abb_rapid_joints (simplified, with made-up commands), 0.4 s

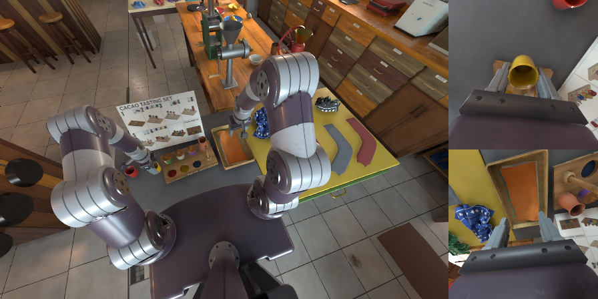R joints 5 5 37 106 2 23 -6, 415 -215 232, 16 0 -99, 0 100 0, 60. L joints 10 32 38 94 0 16 -94, 415 249 95, 1 0 -100, 100 9 1, 54. Torso joints 827. Base. Camera 6 -19 845, 47 -15 -87, -30 -96 0
T_ROB_R: MoveAbsJ [4.7,4.8,37.2,105.7,1.7,23.2,-6.1], v10, fine, tool0;
T_ROB_R: g_MoveTo 60.4;
T_ROB_L: MoveAbsJ [9.6,31.9,37.5,93.7,-0.4,16.3,-93.9], v10, fine, tool0;
T_ROB_L: g_MoveTo 54.1;
Set_torso [826.7];
Set_base [0.0,0.0,0.0];

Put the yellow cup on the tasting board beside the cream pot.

T_ROB_R: MoveAbsJ [4.7,4.8,37.2,105.7,1.8,23.2,-6.2], v10, fine, tool0;
T_ROB_L: MoveAbsJ [1.4,29.7,39.2,96.9,0.4,13.9,-86.6], v150, fine, tool0;
T_ROB_L: g_MoveTo 49.2;
